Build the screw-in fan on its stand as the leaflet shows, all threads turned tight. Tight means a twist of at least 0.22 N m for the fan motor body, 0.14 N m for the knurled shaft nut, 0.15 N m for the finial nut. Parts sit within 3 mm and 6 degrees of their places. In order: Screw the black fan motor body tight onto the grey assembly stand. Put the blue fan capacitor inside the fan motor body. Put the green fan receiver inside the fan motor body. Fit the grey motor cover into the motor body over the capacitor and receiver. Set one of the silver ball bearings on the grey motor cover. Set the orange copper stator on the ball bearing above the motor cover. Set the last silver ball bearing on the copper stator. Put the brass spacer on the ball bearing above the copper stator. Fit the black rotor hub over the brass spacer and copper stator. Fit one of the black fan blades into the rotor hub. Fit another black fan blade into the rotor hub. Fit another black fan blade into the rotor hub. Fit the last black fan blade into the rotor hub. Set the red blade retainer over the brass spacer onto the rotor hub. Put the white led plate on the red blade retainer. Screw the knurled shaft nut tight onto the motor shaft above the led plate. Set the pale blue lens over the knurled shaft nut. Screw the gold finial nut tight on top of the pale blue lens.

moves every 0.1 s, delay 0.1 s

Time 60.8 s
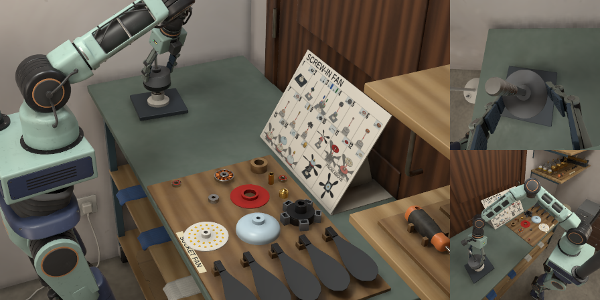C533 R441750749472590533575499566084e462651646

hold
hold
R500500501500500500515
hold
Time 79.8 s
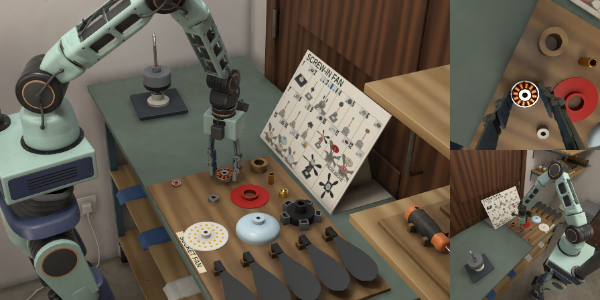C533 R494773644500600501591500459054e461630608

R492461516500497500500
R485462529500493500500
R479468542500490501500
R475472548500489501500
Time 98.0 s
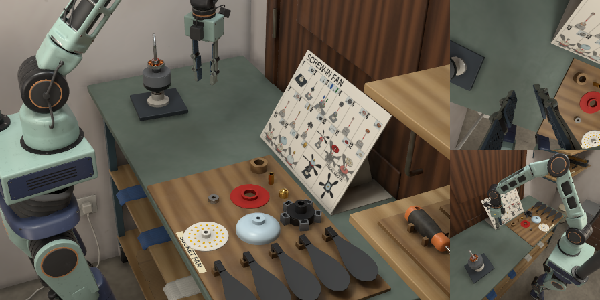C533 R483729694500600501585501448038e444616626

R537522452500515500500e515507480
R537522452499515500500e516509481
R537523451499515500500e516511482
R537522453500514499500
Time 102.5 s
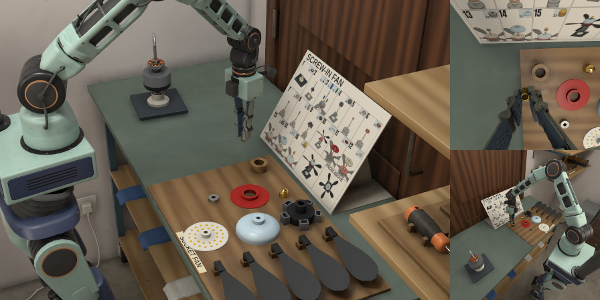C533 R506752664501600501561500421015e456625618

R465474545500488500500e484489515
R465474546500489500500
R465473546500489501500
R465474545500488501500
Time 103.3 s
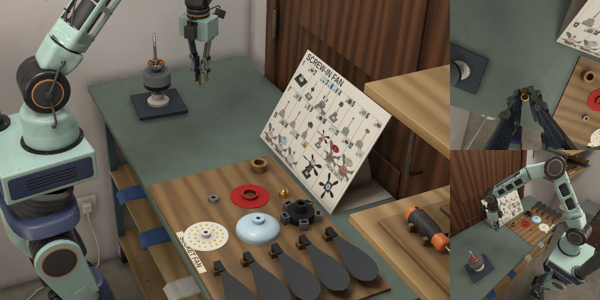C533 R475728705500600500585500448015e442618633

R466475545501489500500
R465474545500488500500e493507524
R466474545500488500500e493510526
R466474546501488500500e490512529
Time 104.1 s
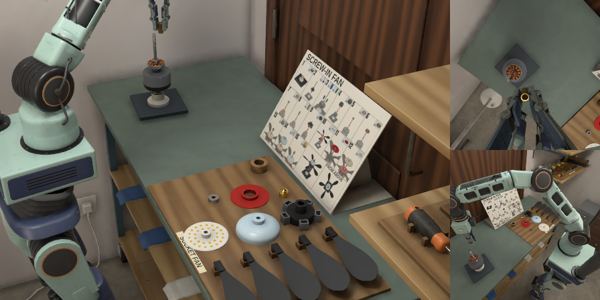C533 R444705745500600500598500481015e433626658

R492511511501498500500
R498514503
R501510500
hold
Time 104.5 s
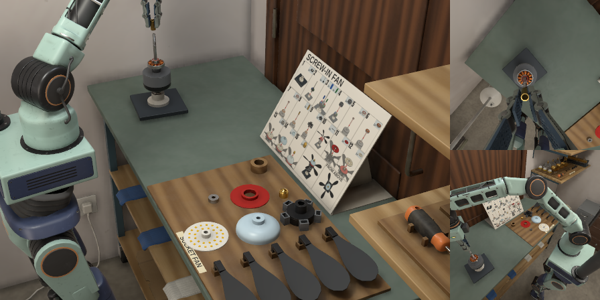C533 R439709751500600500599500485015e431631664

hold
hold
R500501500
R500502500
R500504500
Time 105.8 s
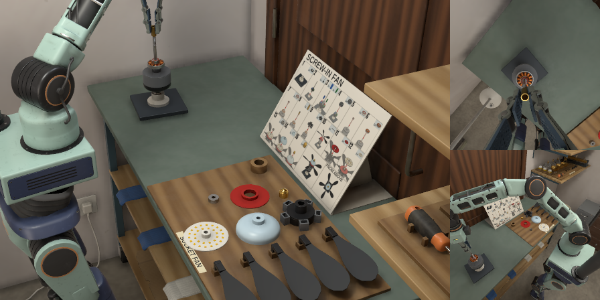C533 R440713751500600500599500485015e431631663

R500524500
R500531500
R500533500
R500528500
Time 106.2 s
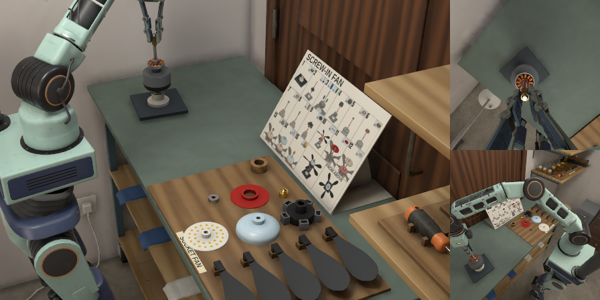C533 R440722751500600500599501485015e433633665

R500520500
R500512500e505506501
R500508500
R500507500
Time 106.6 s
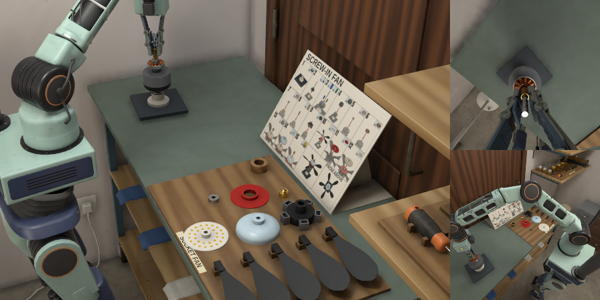C533 R440732751500600500599500485015e434637666

hold
hold
R500500500
hold
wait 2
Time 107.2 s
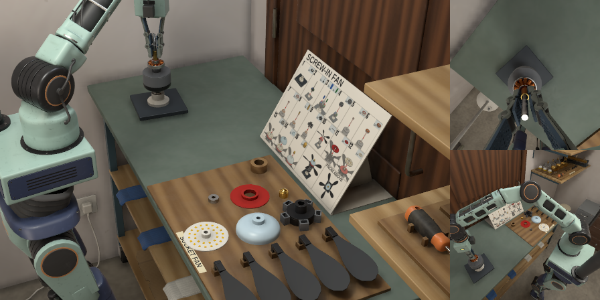C533 R440733751500600500599500485015e435637666

R500500500500500500533
hold
hold
hold
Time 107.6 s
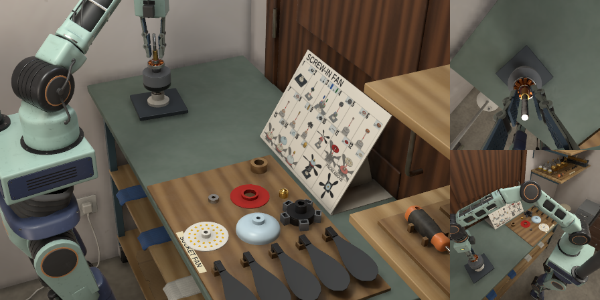C533 R440733751500600500599500485034e435637666

hold
hold
R500498500
R500491500
R500480500
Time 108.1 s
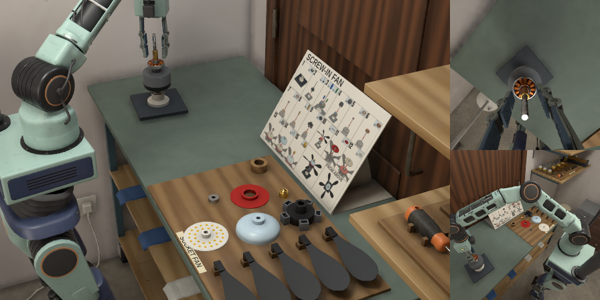C533 R440733751500600500599500485048e435637666

R500468500
R500459499
R501456497
R506458490500502500500
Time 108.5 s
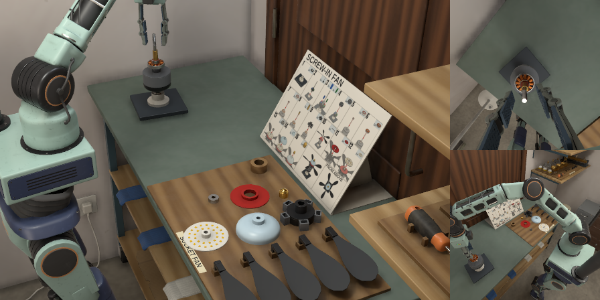C533 R440720751500600501599500485048e433633664

R516468477500506500500
R526480464500510500500
R532497454500512501500e512478462
R534510450499513501500e512481461
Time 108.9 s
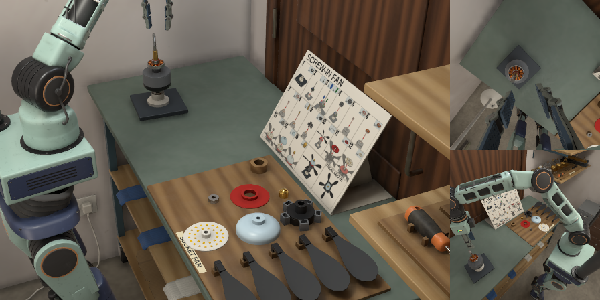C533 R446705741500600501597500477048e433623654

R534516450499513500500e508484465
R533517450499513500500
R534517450500513500500
R535516450500513500500
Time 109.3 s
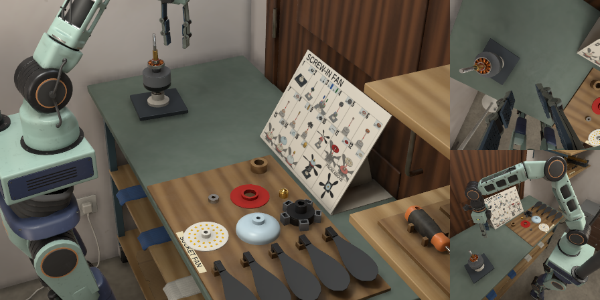C533 R461711719500600501591501458048e436616638

R535517449499513500500
R534517450499513500500
R533516451500513500500
R534516451500513500500e508499478
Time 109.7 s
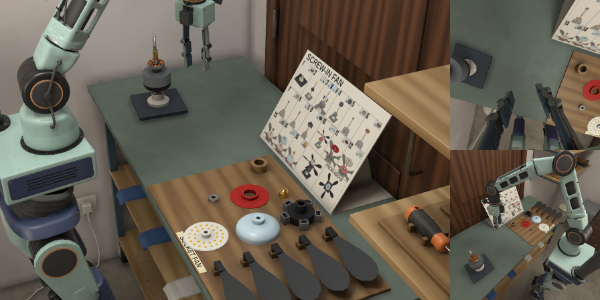C533 R477719697500600501580501441048e437612626

R535517450499513500500
R535517449499513500500
R533516451500513500500
R534516449500513500500
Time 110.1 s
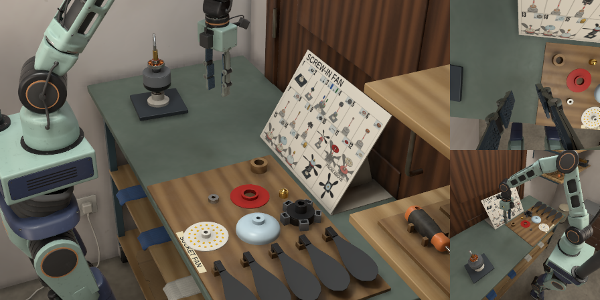C533 R492726675500600501567501426048e441612617

R535517449499513500500
R534516451499513499500
R534516451500513499500e515511481
R534516451500513499500e517513480
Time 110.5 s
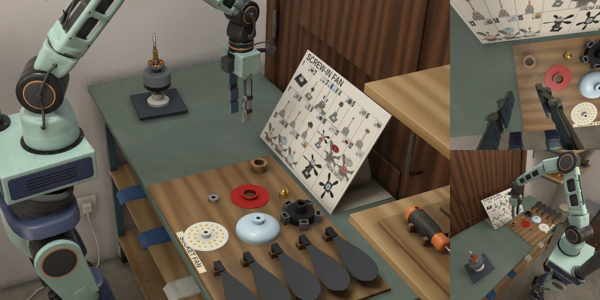C533 R507734652500600501551501414048e446615610

R535517450499513500500
R535516451499513500500
R534516451500513499500
R534516450500513499500
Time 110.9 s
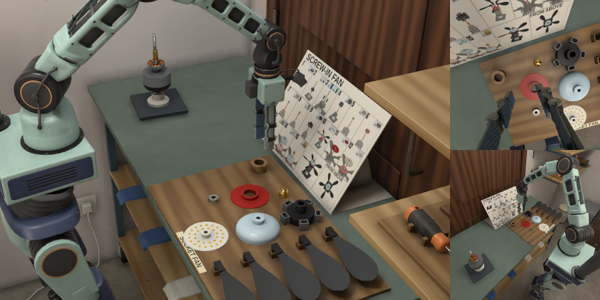C533 R522741630499600501532501405048e455622601

R535517449500513499500
R533519452499513499500
R528521460499511499500
R521523470500508499500
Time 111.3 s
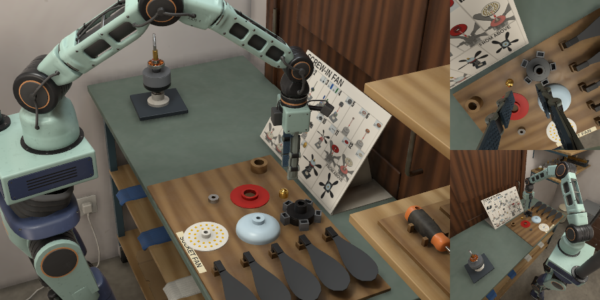C533 R537749608500600501513501401048e463632594

R510522486
R503517497
R500507502499500499500e503504499
hold
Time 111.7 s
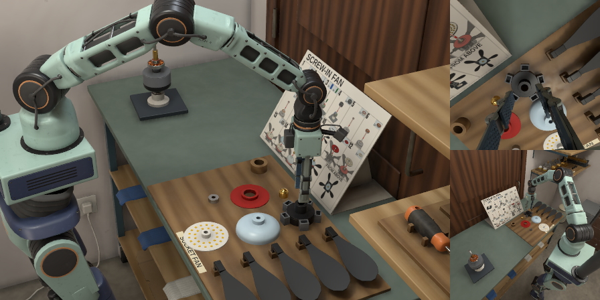C533 R543758599500600501506501400048e468641591

R500500500
hold
R500502500
R500506500
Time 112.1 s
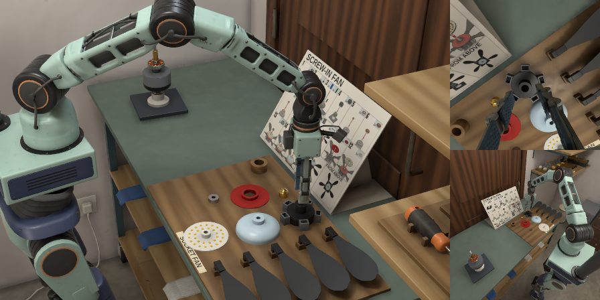C533 R543758600501600501506500400048e468641590

R500512501
R500517501
R500519500
R500517500
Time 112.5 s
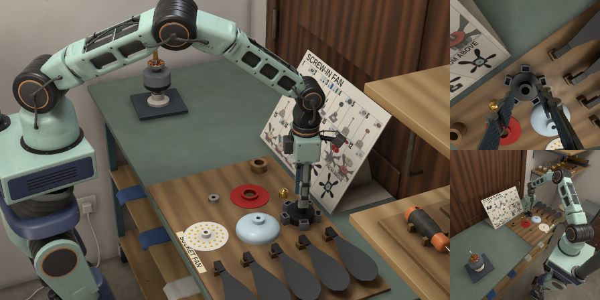C533 R542763600501600501506500400048e469644590

R500511500
hold
hold
hold
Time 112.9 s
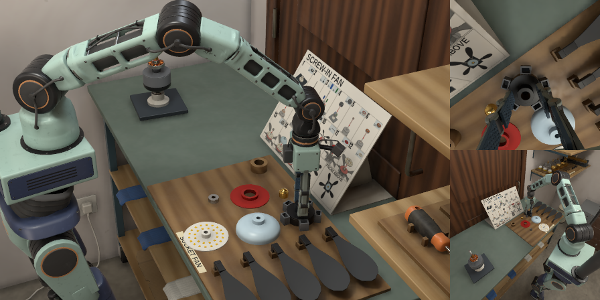C533 R542768600501600501506501400048e471647590

hold
R500500500500500500460
R500500500500500500460
R500500500500500500460
R500500500500500500464
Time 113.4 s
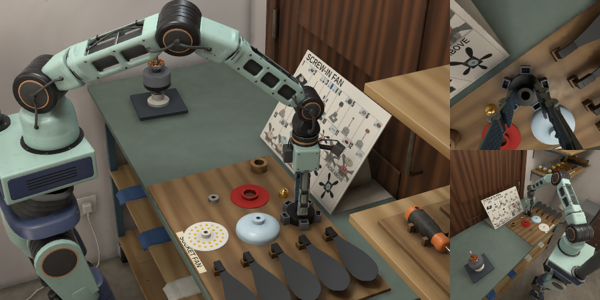C533 R542768600501600501506500400035e471647590

hold
hold
hold
hold
R500492500
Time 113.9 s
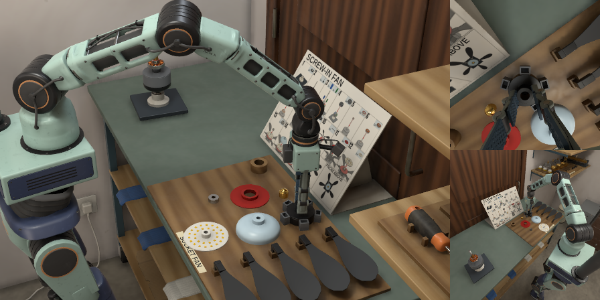C533 R542768600501600500506500400029e471646590

R498482502
R491473513500497500500
R481469527500493500500
R473471540500490501500
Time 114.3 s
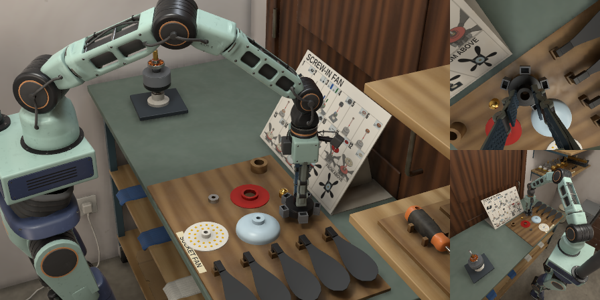C533 R541761602501600501508501400029e468641591

R467476548500489501500
R465479551500488501500
R465480550500488501500e481477517
R465479550500488501500e482480516
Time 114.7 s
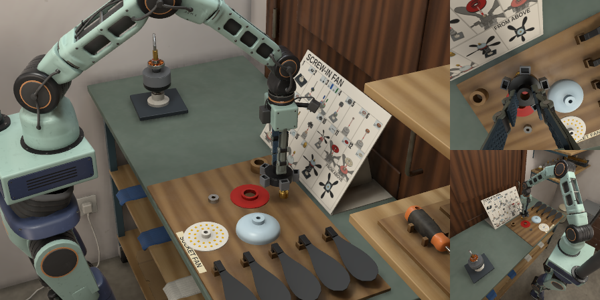C533 R527750622501600500524500403029e459627600

R465479551500488501500
R466480550500488501500
R466480550501488501500
R466479550501488501500
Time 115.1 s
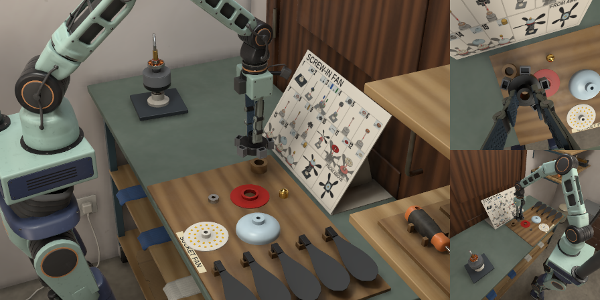C533 R512741645501600500541500409029e451618608

R466479550500488501500
R465479551500488500500
R465479552500488500500e487493516
R466479550500488500500
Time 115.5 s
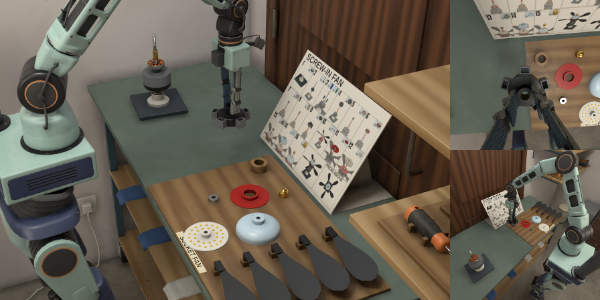C533 R497732667500600500558500418029e443613616

R466480551500488501500
R466480550500488501500
R465479551501488500500
R465479551501488500500
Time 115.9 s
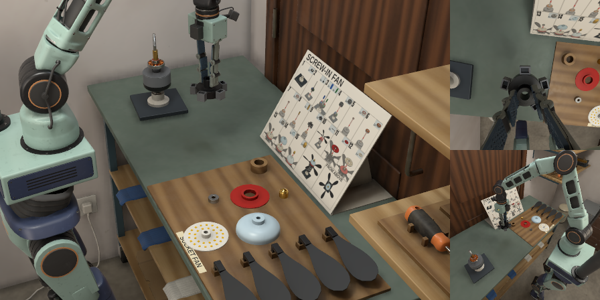C533 R482723690500600500572500430029e438612624

R465479552500488501500
R466480551500488501500
R466480550501488500500e498510525
R466479550501488500500
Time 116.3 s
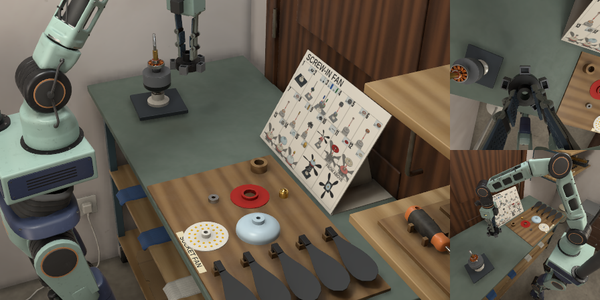C533 R466713712499600500583500445029e436614635

R465479551501488500500
R465480552500488500500
R466481550500488500500
R468488546501489500500
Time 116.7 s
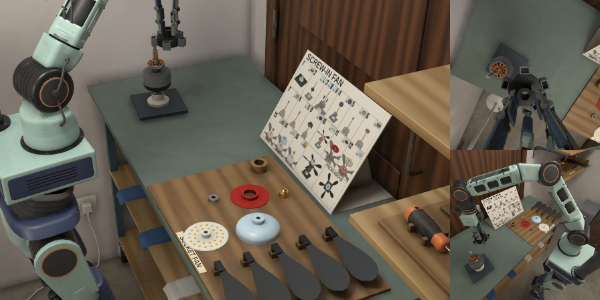C533 R451704735500600500592500461029e433620650

R474498538501491500500
R486511522501495500500
R496522508
R501527500
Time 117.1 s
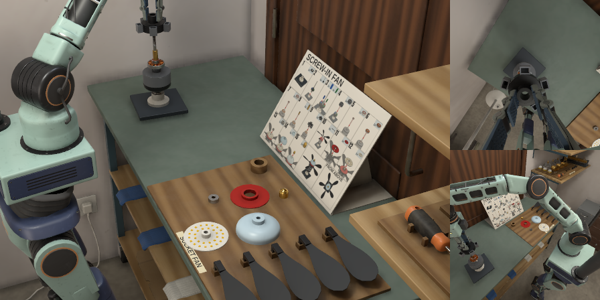C533 R440703751500600499596500473029e429630664

R501527499
R500527500
R500525500e507507501
R501523499
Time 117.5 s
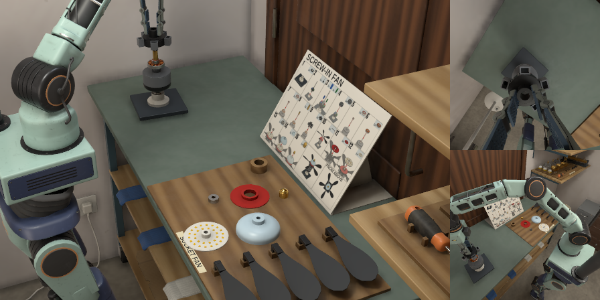C533 R440715751499600500596501473029e431632664

R501518500
R500510500
hold
hold
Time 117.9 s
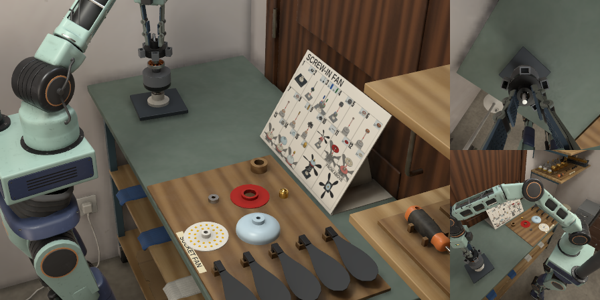C533 R440723751499600500596501473029e433634665

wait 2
R500500500
R500502500
R500503500
R500503500
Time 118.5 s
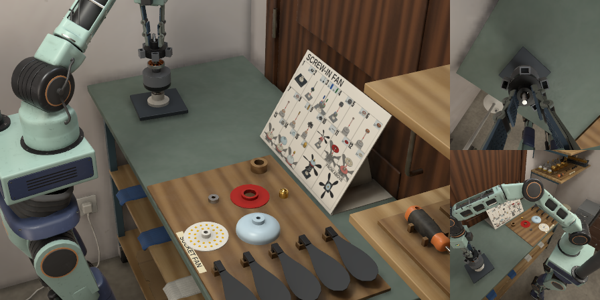C533 R440724751499600500596501473029e433634665

R500503500
R500503500
R500503500
R500503500
R500500500
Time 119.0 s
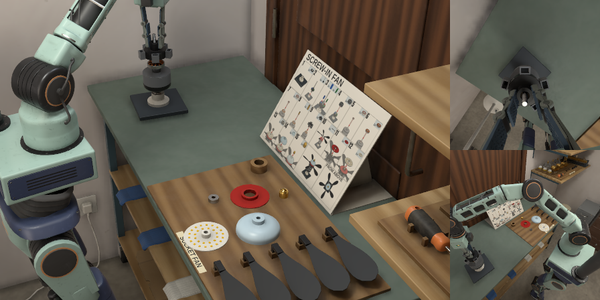C533 R440724751499600501596501473029e433634665

hold
hold
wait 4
R500501500
R499501500
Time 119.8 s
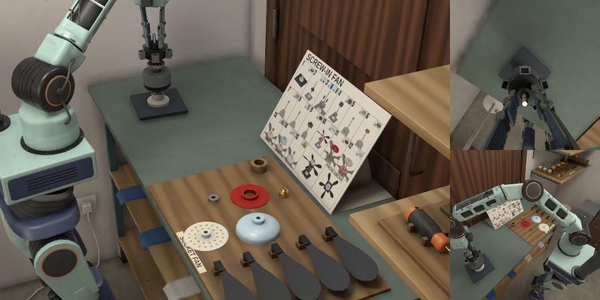C533 R440724751499600500596501473029e433634665

hold
R499501500
R499501499
hold
